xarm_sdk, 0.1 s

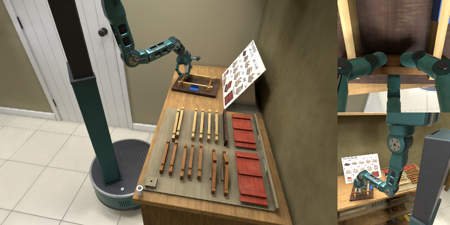R 490 23 65, 9 -8 -99, -96 -28 -6, 22, tips 0 -20 153, 16 9 152, -17 10 150. Base. Camera -120 -1009 704, 34 71 -62, 90 -43 0
arm.set_servo_cartesian([490.0, 23.1, 64.8, -176.3, -5.7, -74.0])
arm.set_gripper_position(127)
arm.move_thumb(0.0, -20.0, 152.5)
arm.move_index(16.3, 9.4, 152.3)
arm.move_middle(-16.6, 9.6, 149.9)
base.move(0.0, 0.0, 0.0)

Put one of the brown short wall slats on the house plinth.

arm.set_servo_cartesian([489.6, 22.2, 73.7, -176.3, -5.7, -74.0])
arm.set_gripper_position(137)
arm.move_thumb(0.0, -20.2, 152.5)
arm.move_index(17.7, 10.1, 152.3)
arm.move_middle(-17.1, 9.7, 149.9)
